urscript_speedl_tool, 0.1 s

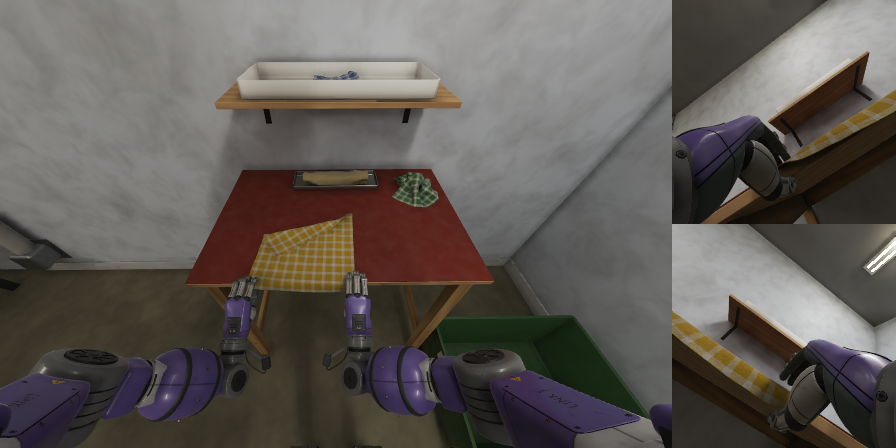R 44 588 329, 1 32 95, 1 -95 32, 47, tips 15 16 124, 21 78 126, 4 78 125, -12 78 121. L -237 591 323, 1 31 95, 0 95 -31, 23, tips 15 -29 124, 21 -67 125, 4 -67 125, -12 -65 122. Base. Head 0 46. Camera 582, 0 72 70, 100 0 0

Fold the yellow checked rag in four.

speedl(in_tool([0.003, 0.027, -0.014, 0.00, 0.00, 0.00]), a=5) # right
rq_move(132) # right
set_thumb([0.000, 0.000, 0.000]) # right
set_index([0.000, 0.000, 0.000]) # right
set_middle([0.000, 0.000, 0.000]) # right
set_ring([0.000, 0.000, 0.000]) # right
speedl(in_tool([0.001, 0.001, -0.023, 0.00, 0.00, 0.00]), a=5) # left
rq_move(188) # left
set_thumb([0.000, 0.000, 0.000]) # left
set_index([0.000, 0.000, 0.000]) # left
set_middle([0.000, 0.000, 0.000]) # left
set_ring([0.000, 0.000, 0.000]) # left
set_base([0.000, 0.000, 0.00])
set_head([0.00, 0.00])
